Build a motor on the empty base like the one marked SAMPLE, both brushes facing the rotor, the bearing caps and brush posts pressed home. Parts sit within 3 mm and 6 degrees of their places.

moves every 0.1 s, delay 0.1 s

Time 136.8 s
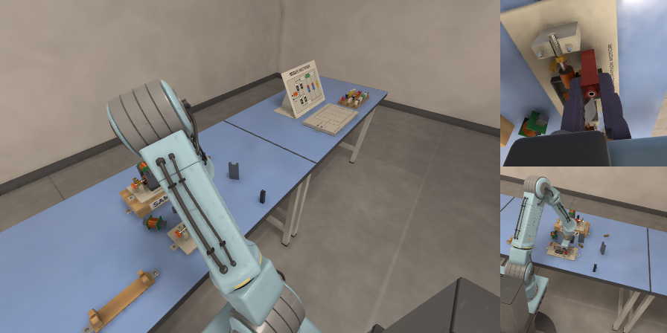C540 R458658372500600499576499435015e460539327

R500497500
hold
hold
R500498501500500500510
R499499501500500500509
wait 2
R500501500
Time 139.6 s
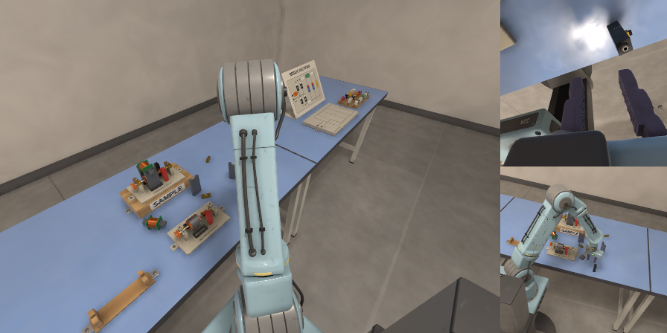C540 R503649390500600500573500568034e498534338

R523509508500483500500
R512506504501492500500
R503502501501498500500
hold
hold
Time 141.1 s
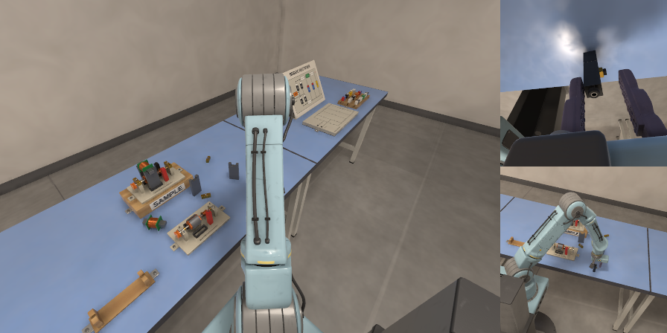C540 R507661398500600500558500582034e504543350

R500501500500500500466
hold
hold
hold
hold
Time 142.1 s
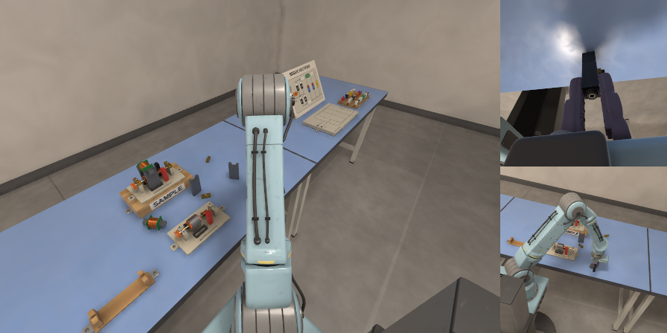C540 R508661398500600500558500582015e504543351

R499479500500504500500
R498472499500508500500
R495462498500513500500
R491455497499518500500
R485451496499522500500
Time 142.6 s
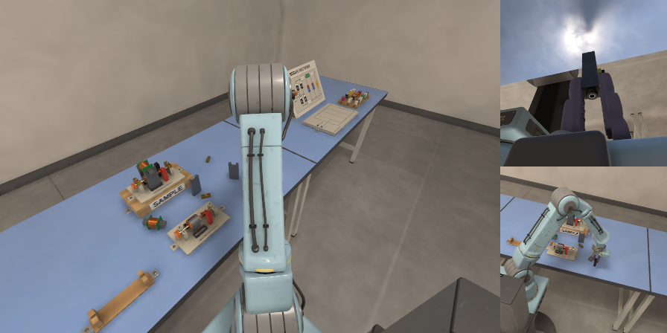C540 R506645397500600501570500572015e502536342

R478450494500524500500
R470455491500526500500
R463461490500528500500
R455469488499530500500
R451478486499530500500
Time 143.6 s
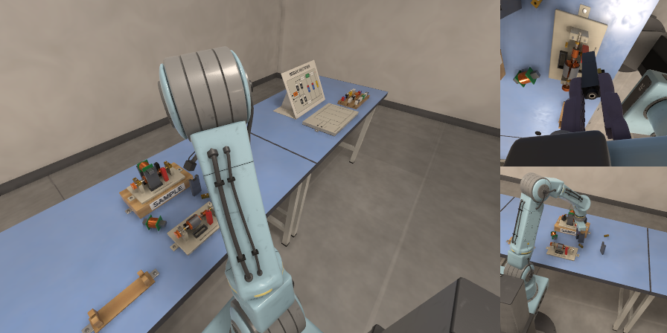C540 R462621384501600500596499473015e484526317

R470541492500523501500e468514510
R480541494500520501500e471515512
R488537497500515500500
R495533498500511500500
R498526499500508500500
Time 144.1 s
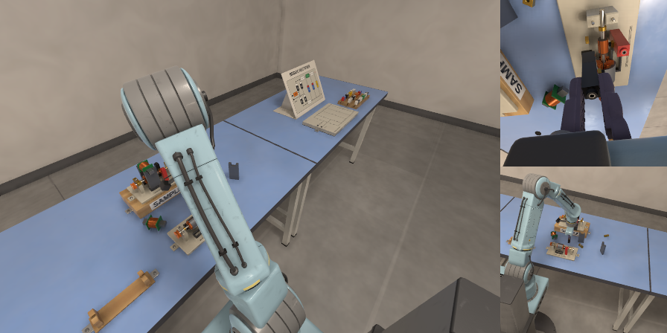C540 R450642380500600499580499440015e468534323

R500520500
R500516500500501500500
R500510500
hold
hold
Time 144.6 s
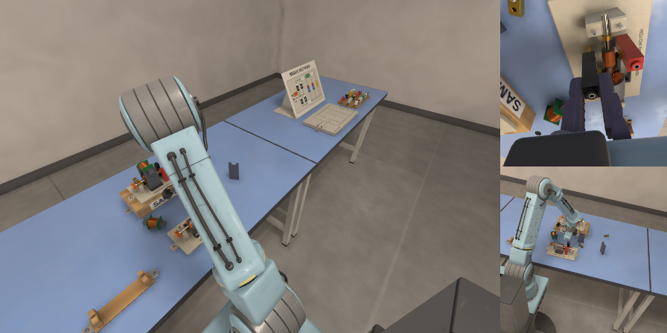C540 R449651380500600499576499435015e464538328

hold
R500503500501500500500
R500506500
R500508500
R500508500
R500509499
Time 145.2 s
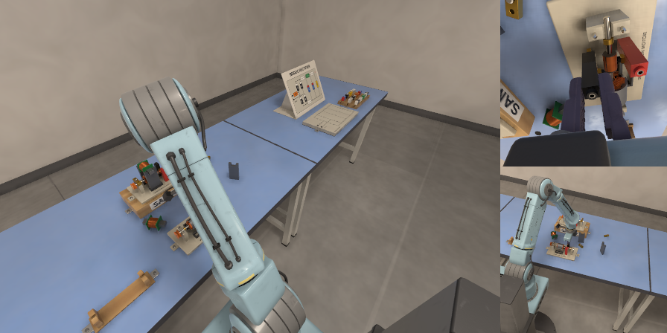C540 R449653380500600500576500435015e463539329

R500510500
R500511500
R500511500
R500508500
R500507500
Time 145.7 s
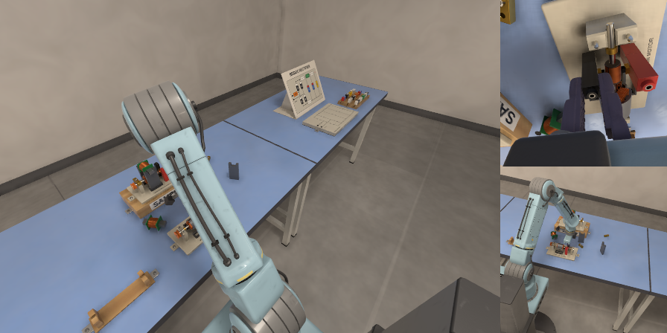C540 R449658380500600500576500435015e461542332

R500505500
R500502500
R500499500
R500497500
R500496500
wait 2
R499497500500500500510
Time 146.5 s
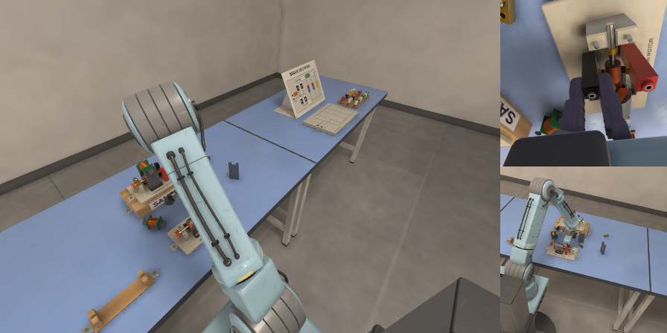C540 R449658380500600500576500435015e462542332

R499498501500500500509
R499500500
hold
hold
hold
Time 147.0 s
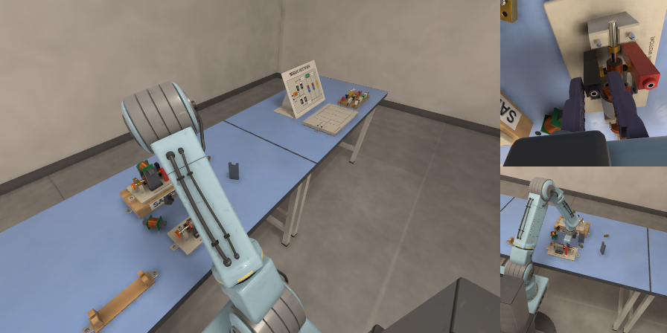C540 R449658380500600500576500435024e461542332

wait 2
R500495501
R499490501
R499486500
R500483502500501500500
R504483511500504500500
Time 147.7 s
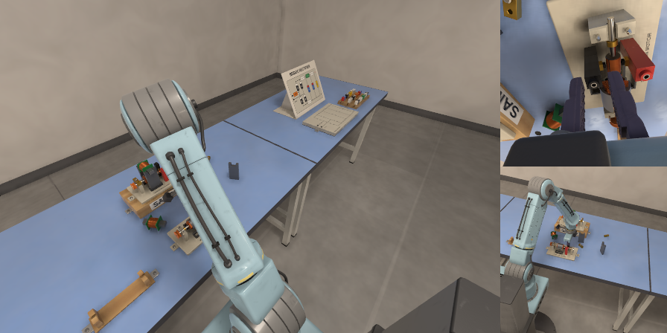C540 R449654380500600500576500435024e462540330

R508487522500508500506
R512490532500513500500
R515491537500517500500
R515493538500519500500
R514495535500518500500
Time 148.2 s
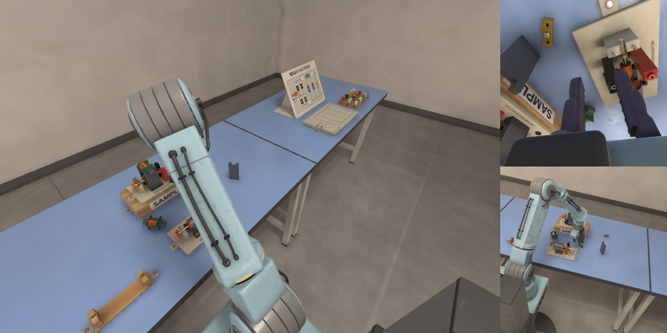C540 R453647392500600500565500424030e464542334

R513497533500518500500
R513497533500519500500
R512497534501518500500
R512497533501518500500
R513498534500518500500
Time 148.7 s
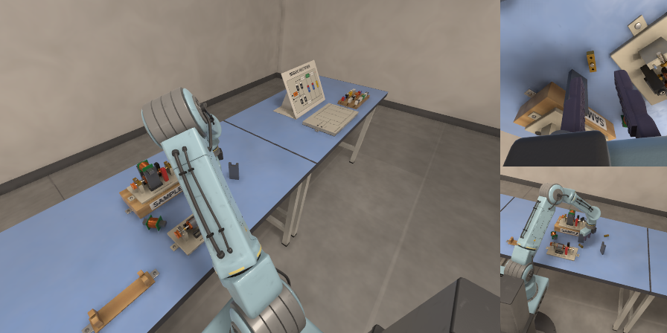C540 R461644413500600500531500405030e463550344

R514499536500518500500
R514500536501517500500
R514501535501516501500
R512504530500512501500
R509507522500508500500
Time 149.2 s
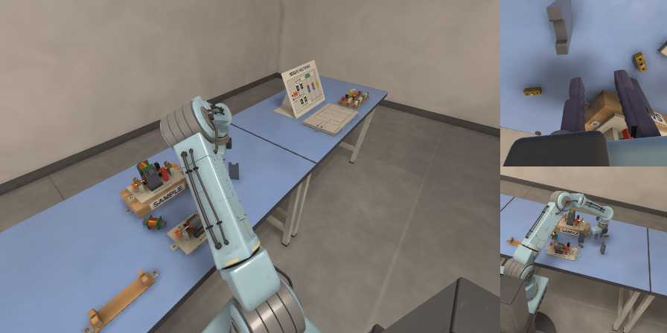C540 R468644432500600500497500400030e465562357

R504505512
R501501504501501500500
hold
hold
R508503498500502500500
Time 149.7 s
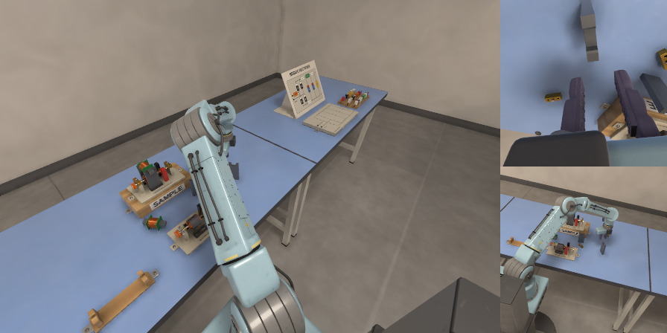C540 R470646439500600500490500401030e466567362

R517505496500503500500
R520508496500504500500
R517510496500504500500
R510515498
R503519499500501500500
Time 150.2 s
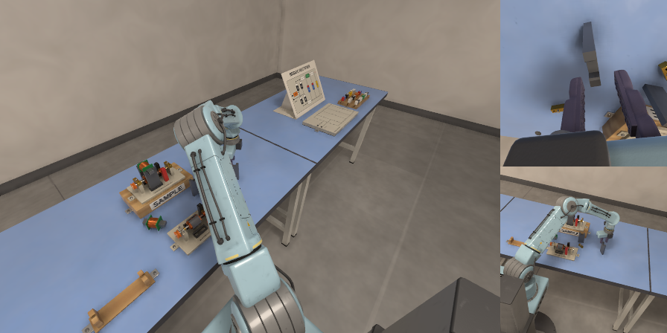C540 R478649437500600500484500401030e469567362

R499518500
R500514499
R500508498
R499504497
hold
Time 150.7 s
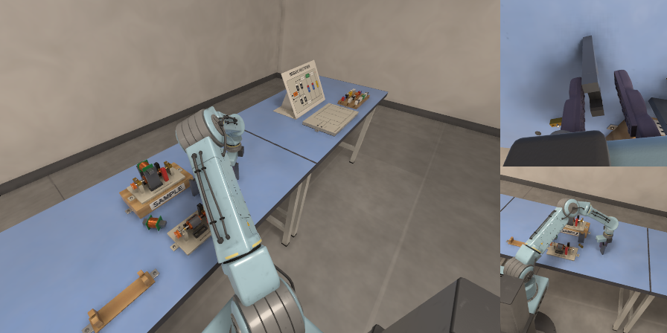C540 R479657436500600500483500401030e468570364

R500500499
R500500500500500500470
hold
hold
hold
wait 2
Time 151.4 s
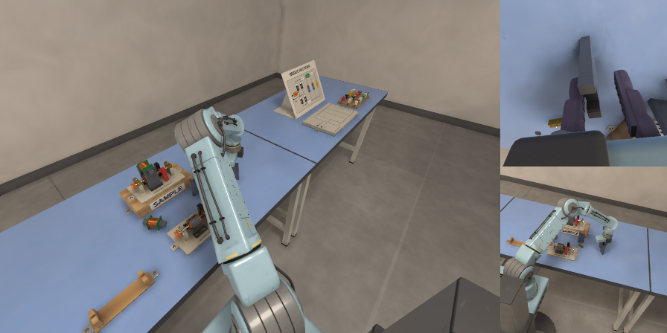C540 R478658436500600500483500401027e468570364

hold
hold
hold
hold
hold
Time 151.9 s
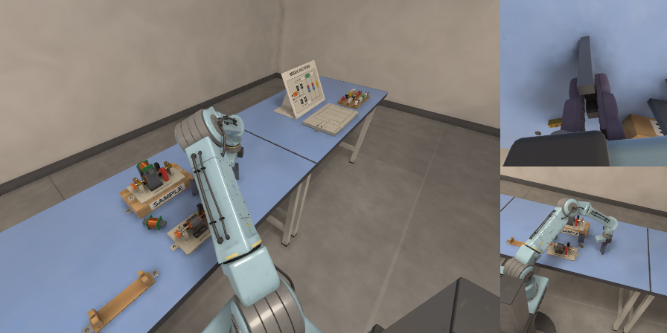C540 R478658436500600500483500401012e468570364

hold
R500494500
R500487500
R500478499500498500500
R500470498500496500500
R498459495500493500500
R497453492500491500500
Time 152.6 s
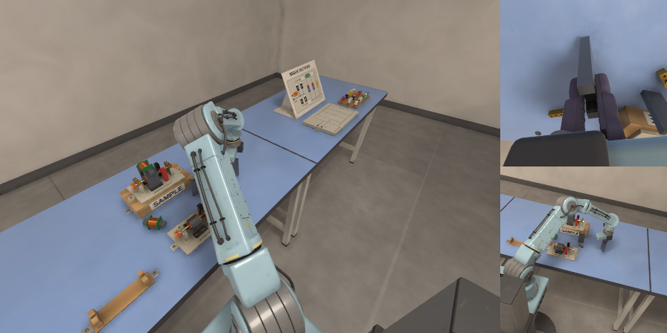C540 R478649435500600500486500401012e469565361

R495449487500490500500
R494451482500489500500
R491453475500488500500
R489457470500487500500
R487462465500486500500
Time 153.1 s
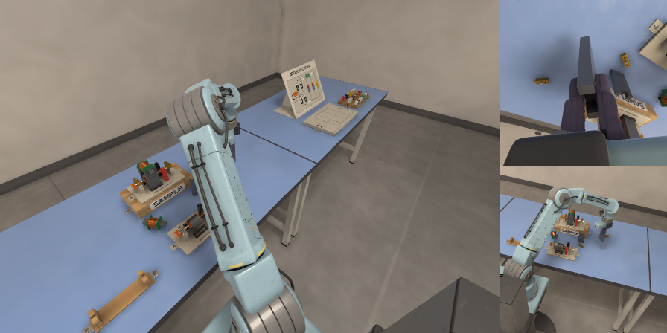C540 R475623427500600500506500400012e471549349

R486468461500486500500
R484474457499486500500
R483480455499486500500
R482487452500485500500
R482494450500486500500
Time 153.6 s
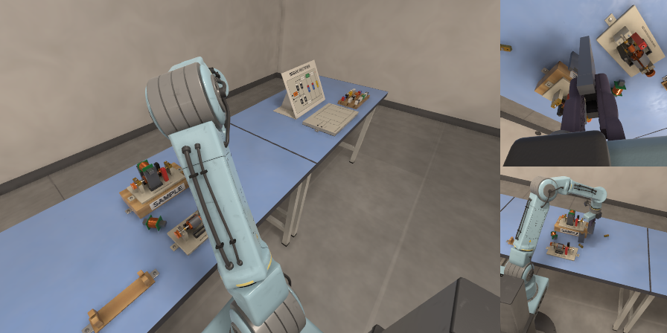C540 R467607405500600500532500405012e475533327

R482502451499486500500
R481509451499486500500
R483517454500486500500
R484524457500487500500
R486532461499488500500
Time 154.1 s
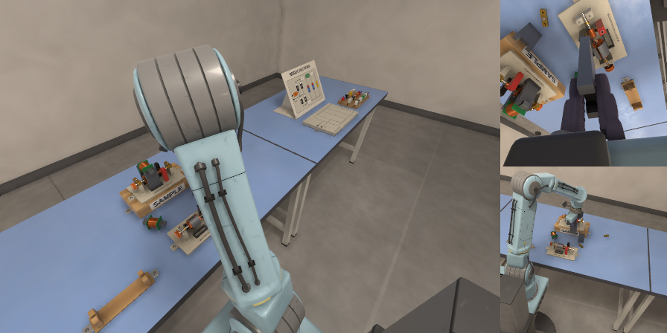C540 R458610379500600501556501417012e481524308

R488537468499488500500
R491542475500489500500
R494542483500491500500
R497538490500493500500
R499533496500495500500
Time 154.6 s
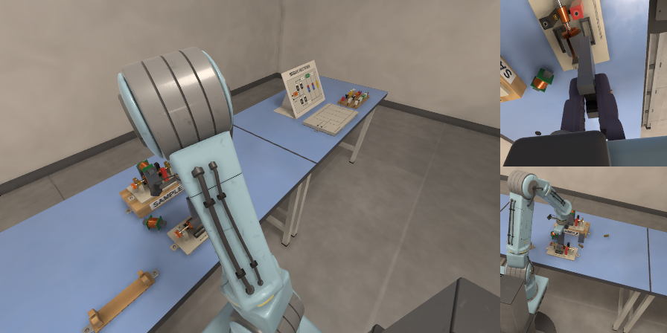C540 R452632362499600501573501431012e477525308

R500528498499497500500
R500524500
R500518500
R501513500
R501507500
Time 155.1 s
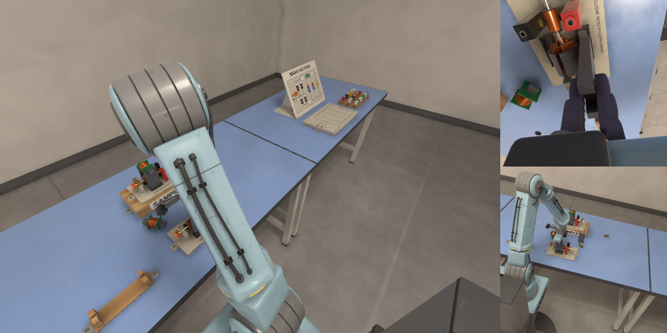C540 R452647361499600500576501435012e469530316

R500501500
hold
hold
R499500501
R497502502500501499500
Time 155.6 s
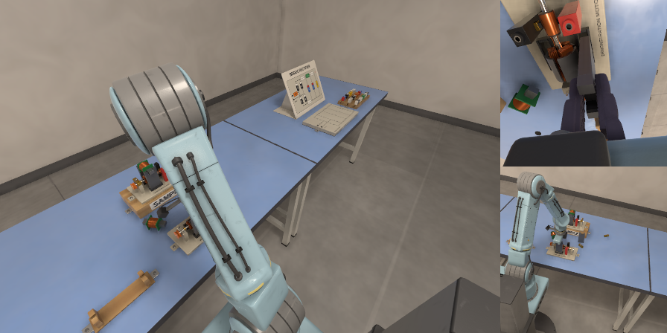C540 R452649361499600500576501435012e468531317

R498503502
R499502501
R500504500
R500506500
R500507500
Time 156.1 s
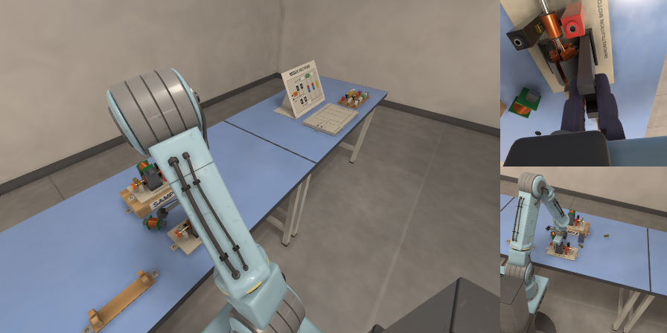C540 R451652362500600500576500434012e466533319

R500506500
R500503500
hold
hold
hold
R500500500500500500510
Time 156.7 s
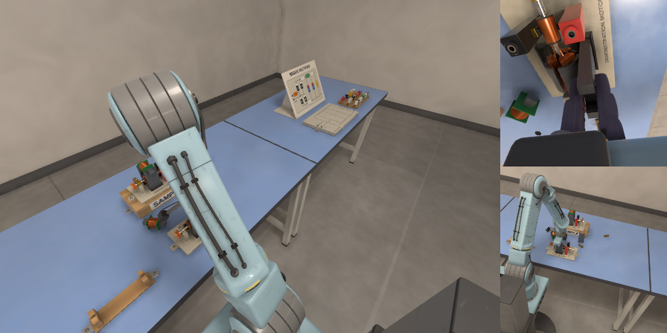C540 R451654362500600500576500434012e465534321

R499499501500500500508
hold
hold
hold
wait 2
R500494500
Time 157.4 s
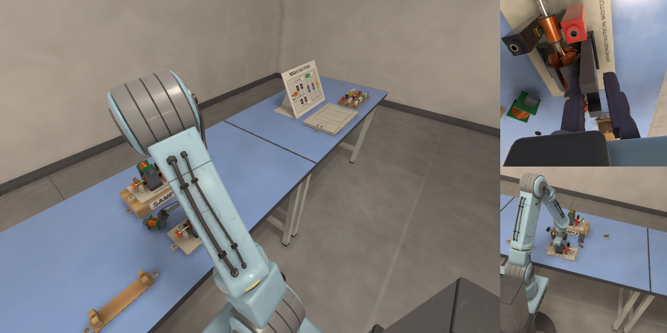C540 R451654362500600500576500434020e465534321

R499486501
R499479500
R499476502
R495479511500499500500
R490487523500498500510
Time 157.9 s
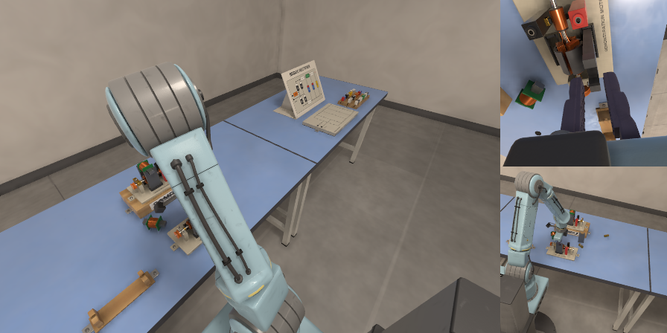C540 R450645363500600500576500435020e468531316

R485493534500498500500
R484496539500497500500
R483499541500497500500
R482501542500497500500
R482502542500497500500
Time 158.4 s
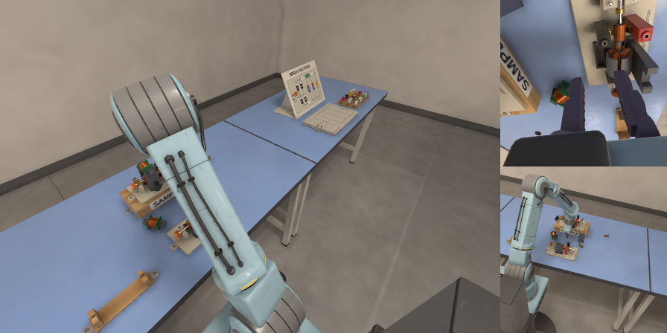C540 R442642383500600500579500439030e464536324

R483503541500496500500
R485505536
R487506530501498501500
R490507524
R493508516501499500500
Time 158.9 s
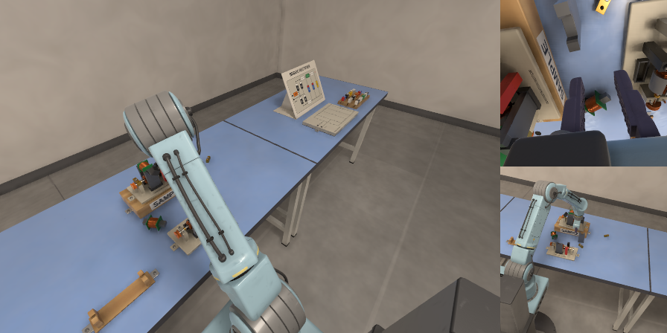C540 R433644403500600500582500443030e457548337

R496506508
hold
hold
R506502507
R511505514
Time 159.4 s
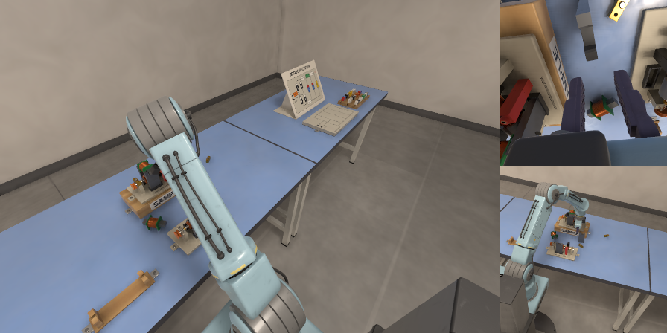C540 R432646406500600500582500443030e456552341

R513508516
R510510514
R506515508
R502519503
R500517500
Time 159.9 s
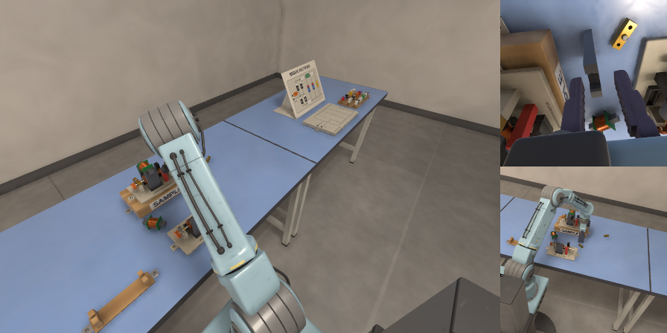C540 R437652413500600500582500443030e457556347

R501513500
R502508498
R502505497
hold
R501500500
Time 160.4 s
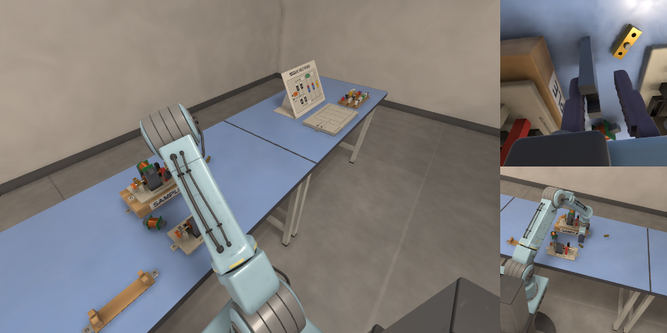C540 R438658412500600500582500443030e457559349

R500500500500500500470
R500500500
hold
hold
hold
hold
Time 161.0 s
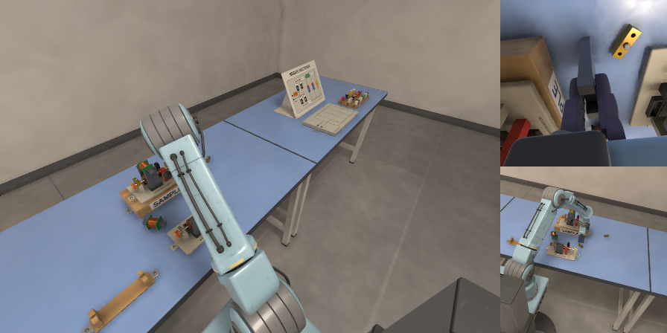C540 R438658412500600500582500443012e457559349

hold
hold
R500494500
R500487500
R500479498
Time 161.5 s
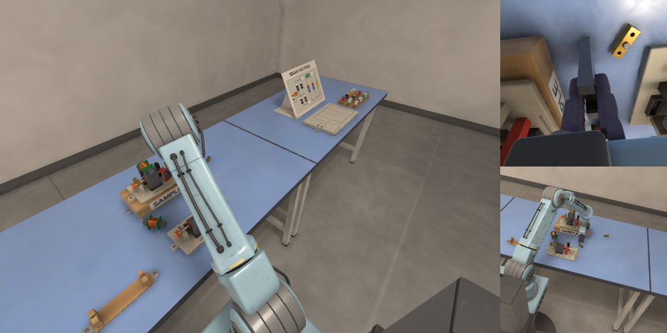C540 R438656412500600500582500443012e457558348

R500473495500501500500
R501467487500502500500
R501464478500503500500
R502468467499503500500
R502476459499503500500
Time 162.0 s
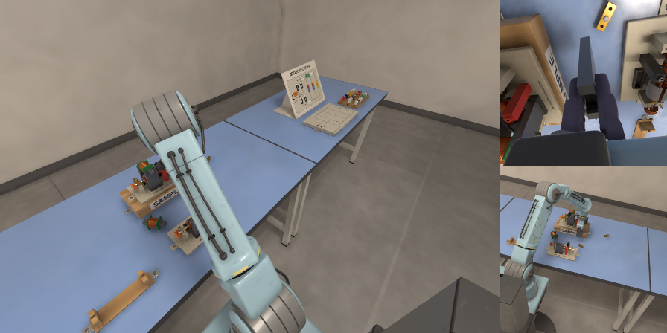C540 R438640404500600500580500441012e460548340

R502484455500503500500
R502491453500503500500
R502498453499503500500
R502505458499503500500
R501512468
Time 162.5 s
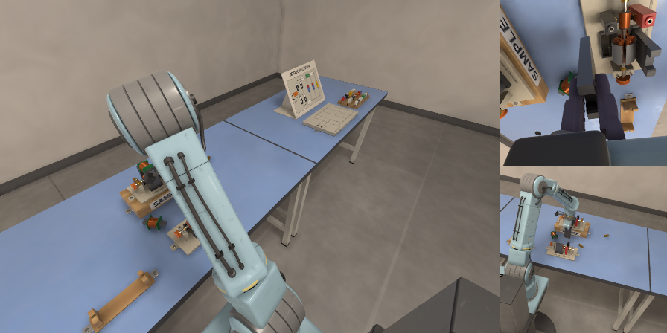C540 R439635382500600500577500436012e464535321

R501518477500501500500
R500522488
R500523497
R500520500
R501514500
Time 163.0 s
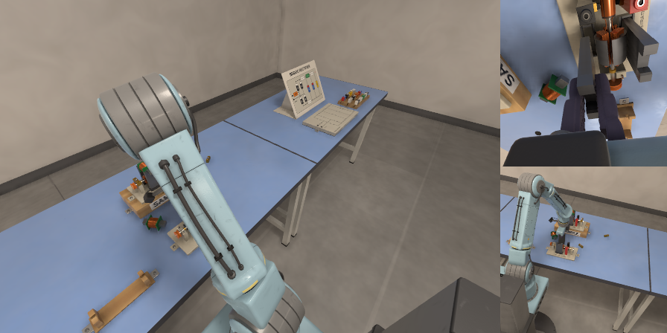C540 R440646371500600500576500435012e462535319

R500506500
R500501500
hold
hold
R502501499
R503503498501499500500
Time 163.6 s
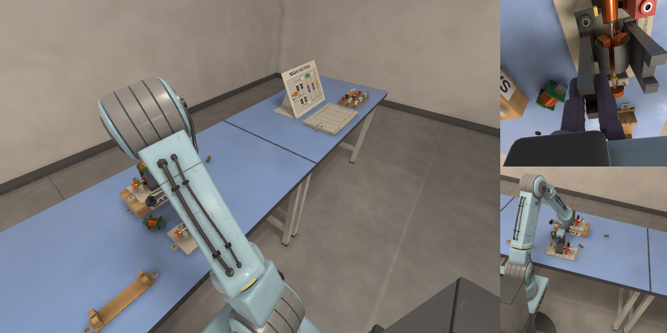C540 R440649371500600500576500435012e461537322

R502503498
R501503499
R500505500
R500506500
R500506500
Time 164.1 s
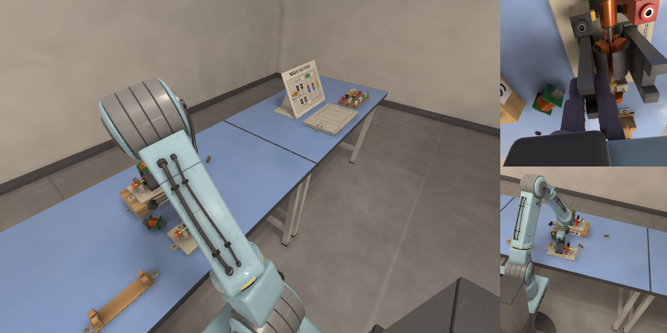C540 R441652371500600501576501436012e460538323

R500506500
hold
R500500499
hold
hold
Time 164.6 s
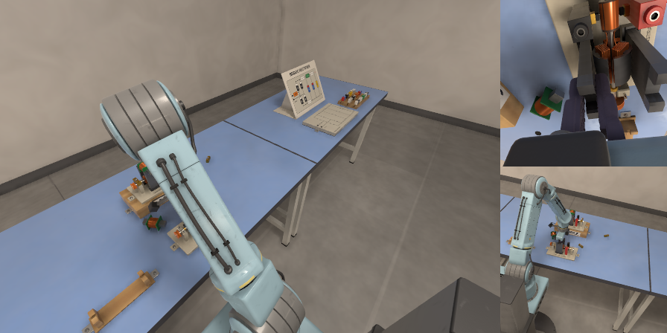C540 R441655371500600501576501436012e459539324

R500500501500500500510
R499500501500500500508
hold
hold
hold
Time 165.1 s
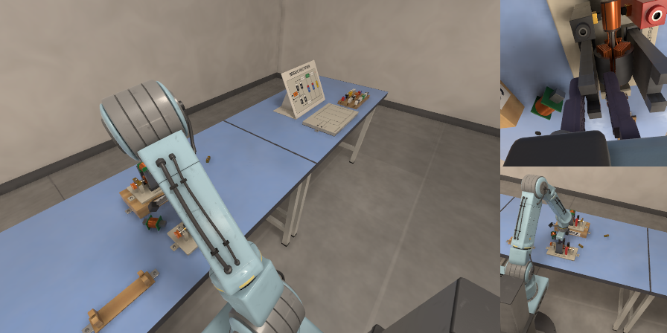C540 R441655371500600501576501436020e459539324

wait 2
R500493501
R499486501
R499479500
R500477502499499500500
R501482513498491501500
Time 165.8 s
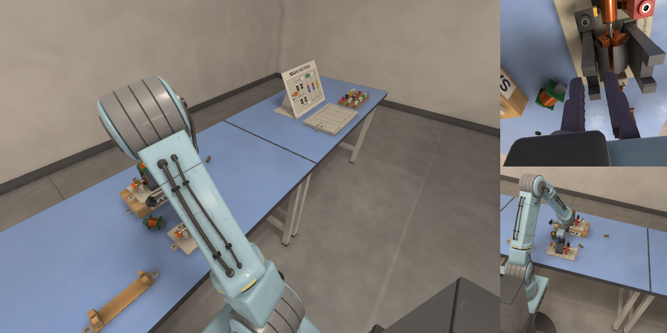C540 R440647371500600501577501436020e461536321

R501491527496482502538
R502500536494474503500
R503507538492468504500
R504513538491466503500
R504518536491465501500
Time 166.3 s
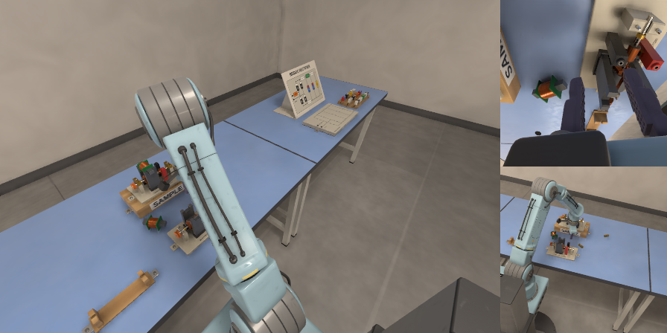C540 R441646388497599489597500475045e466540334

R503523530492467500500
R503526525493471500500
R502525517494478500500
R501522508496485499500
R501513502499492499500
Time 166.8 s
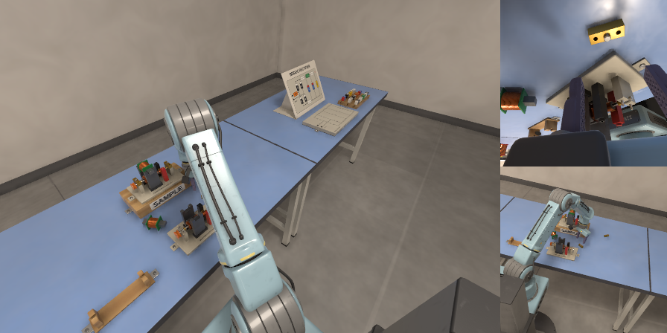C540 R443659401507597475596500527058e466558354

R500504500
hold
hold
R501506502
R503512504
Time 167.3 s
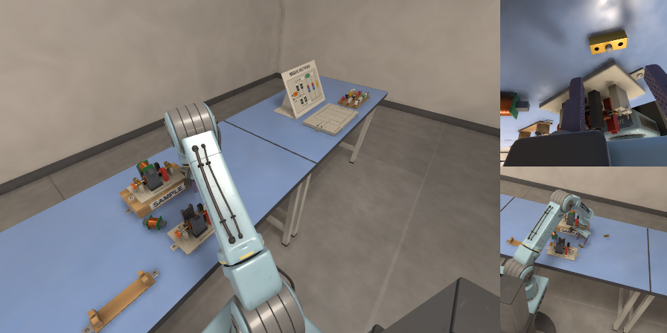C540 R443661402508597476595500532058e465560356

R503515505
R502515504500501500500
R501517502
R501518501
R502512501
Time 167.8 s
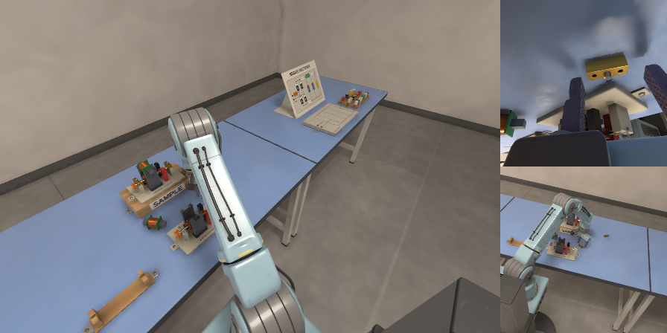C540 R444670403508597475595500531058e465566360

R503506501
hold
hold
R500500500500500500460
R500500500500500500460
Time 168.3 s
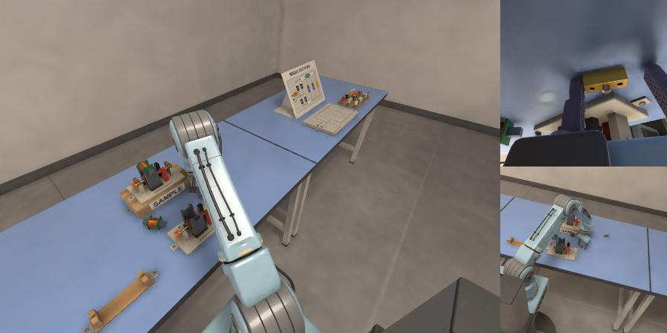C540 R445672404508597475595500531058e465568361

R500500500500500500460
R500500500500500500460
R500500500500500500460
hold
hold
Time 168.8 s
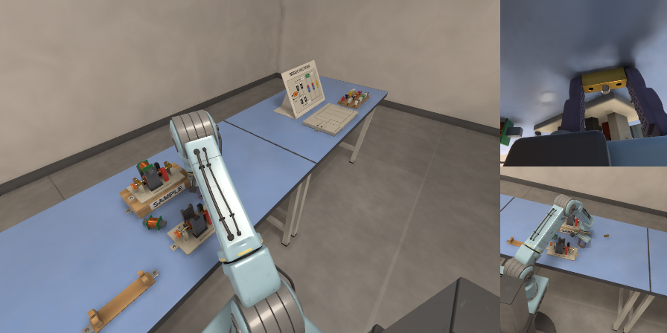C540 R445672404508597475595500531040e465568361

hold
R500494500
R500487500
R500479500500502500500
R500472499500505500500
R499462497500509500500
